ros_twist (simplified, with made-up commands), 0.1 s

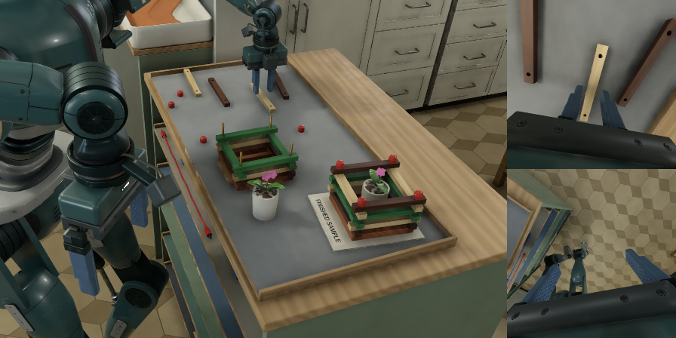R 367 -311 290, 0 0 -100, 0 -100 0, 110. L 294 562 48, 0 1 -100, 77 64 1, 31. Base. Camera 651 -709 781, -22 76 -61, 95 31 5

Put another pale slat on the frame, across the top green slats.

right_twist: {linear: {x: 0.000, y: 0.000, z: 0.000}, angular: {x: 0.00, y: 0.00, z: 0.00}}
right_gripper: {position: 0.110}
left_twist: {linear: {x: 0.000, y: 0.000, z: -0.051}, angular: {x: 0.00, y: 0.00, z: 0.00}}
left_gripper: {position: 0.031}
cmd_vel: {linear: {x: 0.000, y: 0.000}, angular: {z: 0.00}}
